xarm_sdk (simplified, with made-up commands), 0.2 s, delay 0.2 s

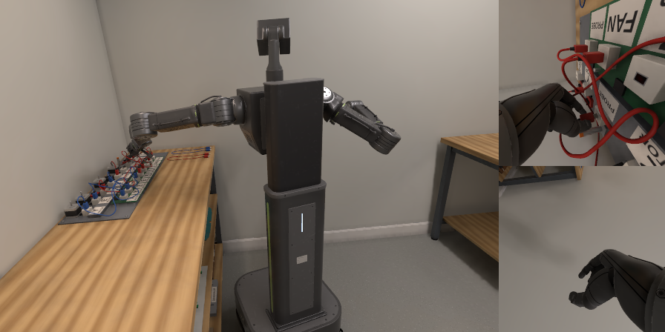R 344 -496 138, 51 -52 -68, 78 61 12, 17, tips 13 19 104, 13 60 105, 5 36 62, -8 34 55, -18 33 50. L 578 612 56, 24 72 -66, -96 27 -5, 2, tips 12 -30 104, 13 -52 105, 6 -38 53, -9 -36 47, -18 -35 43. Base. Camera -1012 463 526, 89 -29 -36, -33 -94 -6
right.set_servo_cartesian([344.2, -496.1, 137.8, 169.9, 46.4, 120.6])
right.set_gripper_position(175)
right.move_thumb(12.7, 19.1, 104.1)
right.move_index(13.1, 60.1, 105.4)
right.move_middle(5.2, 36.4, 61.8)
right.move_ring(-8.2, 34.1, 55.4)
right.move_little(-17.9, 32.6, 49.9)
left.set_servo_cartesian([578.0, 612.3, 55.8, -175.7, 48.8, -102.7])
left.set_gripper_position(26)
left.move_thumb(11.7, -29.8, 104.1)
left.move_index(12.9, -51.7, 105.0)
left.move_middle(5.8, -38.1, 53.1)
left.move_ring(-8.8, -35.9, 47.1)
left.move_little(-18.3, -35.0, 42.8)
base.move(0.0, 0.0, 0.0)

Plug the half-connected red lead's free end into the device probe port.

right.set_servo_cartesian([344.6, -495.6, 137.9, 169.9, 46.4, 120.6])
right.set_gripper_position(172)
right.move_thumb(12.7, 19.5, 104.1)
right.move_index(13.1, 59.9, 105.4)
right.move_middle(5.1, 36.5, 62.0)
right.move_ring(-8.2, 34.2, 55.4)
right.move_little(-17.4, 32.5, 49.3)
left.set_servo_cartesian([578.1, 613.7, 57.1, -175.8, 48.7, -103.2])
left.set_gripper_position(2)
left.move_thumb(13.7, -39.3, 101.3)
left.move_index(14.7, -41.3, 101.6)
left.move_ring(-9.0, -36.2, 47.0)
left.move_little(-17.7, -34.1, 43.4)
base.move(0.2, -0.1, 0.0)
